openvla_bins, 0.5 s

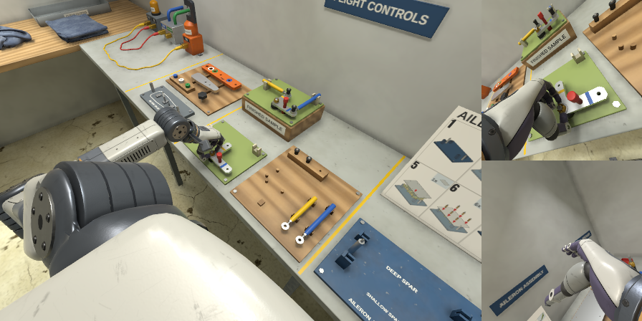R 603 140 -19, 58 -42 70, 80 14 -58, 96, tips 15 -12 123, 21 106 124, 4 106 125, -13 107 122, -28 104 102. L -97 -20 776, 0 64 77, -65 58 -49, 13, tips 17 -27 106, 17 -67 107, 6 -44 74, -10 -40 66, -21 -39 60. Base. Head 49 50. Camera 605, 0 -64 -77

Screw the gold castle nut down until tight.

128 128 128 128 128 128 255 128 128 128 128 128 128 128 128 128 128 128 128 128 128 128 128 128 128 128 128 128 20 128 129 128 128 133 128 128 128 128 128 128 128 128 128 128 128 128 128 128 128
